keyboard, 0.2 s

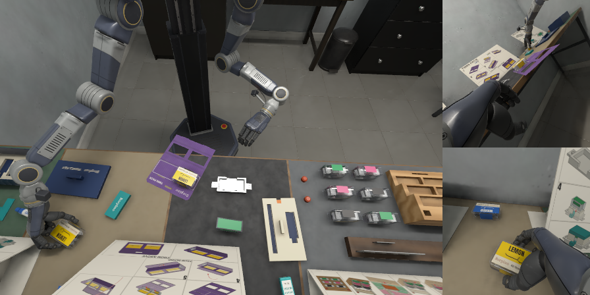R -517 743 92, 40 90 -15, -43 3 -90, 65, tips 15 7 124, 24 86 125, 6 87 126, -10 40 66, -22 39 60. L 110 778 486, -32 88 -34, 60 47 64, 37, tips 15 -21 124, 21 -73 125, 4 -73 125, -12 -73 122, -27 -75 109. Base. Camera 1570, 1 87 49, 100 -1 0

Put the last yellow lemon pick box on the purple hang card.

R> f3 x8 thumb 0 3 0 index 0 -3 0 middle 0 -3 0 L> x1
